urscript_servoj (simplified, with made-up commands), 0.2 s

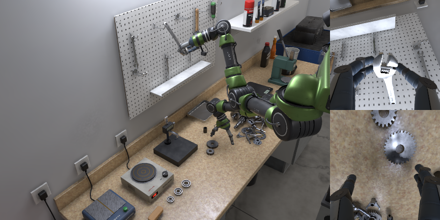R joints 0 39 37 0 -116 0, 601 -222 44, 0 0 -100, 100 0 0, 126, tips 0 -75 146, 12 74 147, -12 74 147. L joints -35 66 76 -65 -97 -89, 768 -59 664, 79 -3 -61, 19 96 19, 46, tips 0 32 145, 12 -31 146, -12 -31 146. Torso joints 816. Camera -128 1085 1254, 57 -61 -55, -76 -65 -5
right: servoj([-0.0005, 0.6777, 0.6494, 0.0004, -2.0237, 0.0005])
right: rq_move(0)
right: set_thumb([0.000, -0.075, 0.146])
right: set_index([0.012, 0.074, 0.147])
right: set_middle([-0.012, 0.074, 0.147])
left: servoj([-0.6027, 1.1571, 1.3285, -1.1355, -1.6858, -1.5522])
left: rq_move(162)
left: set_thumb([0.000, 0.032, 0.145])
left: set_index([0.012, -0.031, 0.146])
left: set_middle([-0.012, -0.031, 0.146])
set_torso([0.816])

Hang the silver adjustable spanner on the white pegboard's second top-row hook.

right: servoj([-0.0003, 0.6767, 0.6510, 0.0004, -2.0243, 0.0003])
left: servoj([-0.5973, 1.1444, 1.3201, -1.1298, -1.6712, -1.5311])
left: rq_move(192)
left: set_thumb([0.000, 0.005, 0.136])
left: set_index([0.012, -0.010, 0.140])
left: set_middle([-0.012, -0.007, 0.139])
